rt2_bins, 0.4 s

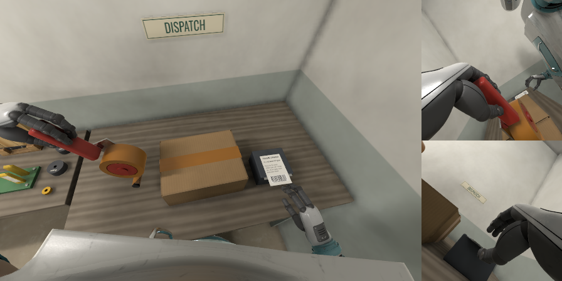R 292 -214 92, 81 35 -46, 42 18 89, 38, tips 15 20 124, 21 73 125, 4 73 125. L 299 339 316, 2 -68 -74, -24 71 -66, 18, tips 12 -26 125, 25 -57 124, 6 -60 125. Base. Head 5 54. Camera 118 7 604, 58 5 -81, 8 -100 0

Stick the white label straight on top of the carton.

0 132 124 121 128 127 124 155 128 128 128 128 128 128 128 128 128 97 128 112 158 173 132 247 129 127 128 128 127 129 128 128 128 128 128 128 128 128
